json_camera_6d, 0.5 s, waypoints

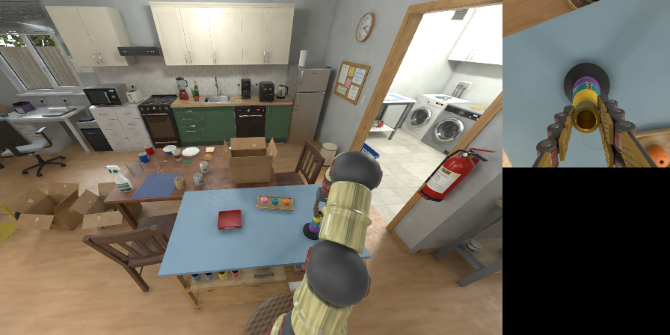R 397 265 975, 0 80 60, -98 -13 17, 30. Base. Camera 1000, 0 -79 -61
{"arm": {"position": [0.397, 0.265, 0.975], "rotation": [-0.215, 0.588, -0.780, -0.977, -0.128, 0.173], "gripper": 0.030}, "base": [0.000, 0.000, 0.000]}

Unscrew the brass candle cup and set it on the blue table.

{"arm": {"position": [0.398, 0.264, 0.974], "rotation": [0.784, 0.381, -0.489, -0.620, 0.470, -0.628], "gripper": 0.000}, "base": [0.000, 0.000, 0.000]}
